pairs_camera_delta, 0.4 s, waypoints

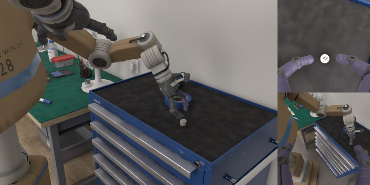R -129 -115 566, 2 13 99, 100 -5 -1, 126, tips 0 -74 146, 0 74 147. L 166 79 956, 50 85 17, -39 39 -83, 42, tips 0 31 132, 0 -27 131. Camera 513, -1 -91 -42

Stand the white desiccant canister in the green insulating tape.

R: position x=+0 y=+0 z=+0 | L: position x=+0 y=+0 z=+0 rotation rx=+0.0 ry=+0.0 rz=-0.1 grip=-1 thumb thumb_x=+0 thumb_y=+2 thumb_z=+1 index index_x=+0 index_y=+2 index_z=+0
